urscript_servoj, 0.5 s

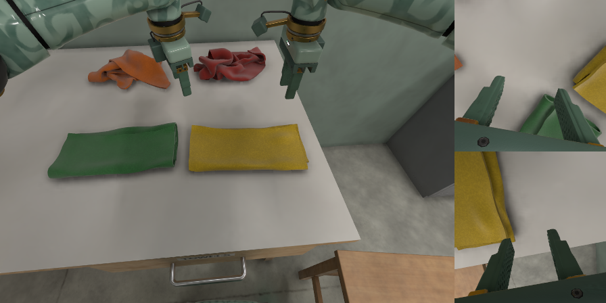R joints 113 24 -97 72 -116 108 98, 619 -147 910, -1 0 -100, 100 9 -1, 41. L joints 107 19 -87 68 123 -110 20, 644 113 908, 9 -1 -100, -90 -44 -7, 60. Torso joints 204. Base. Head 0 54. Camera 201 0 1227, 58 0 -81, 0 -100 0
servoj([1.9712, 0.4127, -1.6956, 1.2567, -2.0246, 1.8892, 1.7129]) # right
rq_move(160) # right
servoj([1.8656, 0.3233, -1.5216, 1.1802, 2.1434, -1.9212, 0.3568]) # left
rq_move(115) # left
set_torso([0.204])
set_base([0.000, 0.000, 0.0000])
set_head([-0.0014, 0.9478])

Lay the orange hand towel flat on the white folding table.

servoj([1.8588, 0.3335, -1.5400, 1.0520, 2.0193, -1.8024, 0.5486]) # left
set_head([-0.0015, 0.9499])
